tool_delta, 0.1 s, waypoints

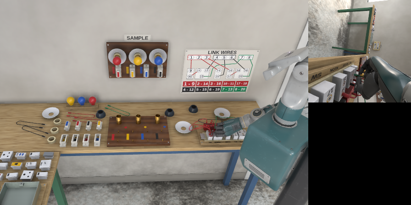R 368 1002 1021, -54 62 56, -73 -2 -68, 1, tips 18 35 107, 18 59 108, 6 43 74, -10 41 66, -22 40 58. Base. Camera 1916, 2 63 78, 100 -3 0

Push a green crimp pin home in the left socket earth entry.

R500501500499519500499t500500500i500500500m500500499r500500500l500499501 B500500500
